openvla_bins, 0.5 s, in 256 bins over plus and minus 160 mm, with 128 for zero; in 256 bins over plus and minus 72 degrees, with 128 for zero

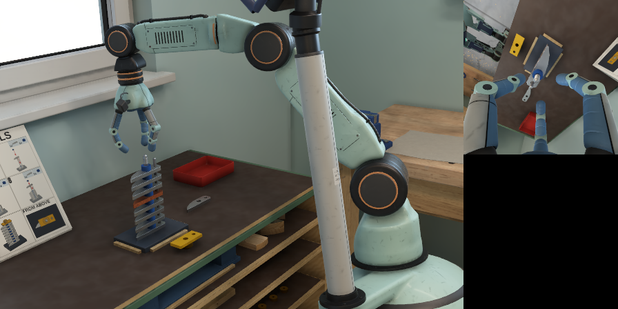R -222 -25 1502, 10 96 27, -79 -9 61, 58, tips 0 -37 147, 32 19 147, -32 19 147. Base. Camera 707, -4 -95 -32

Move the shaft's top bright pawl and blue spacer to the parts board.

128 163 140 128 128 128 104 128 128 128 128 128 128 128 128 128 128 128 128
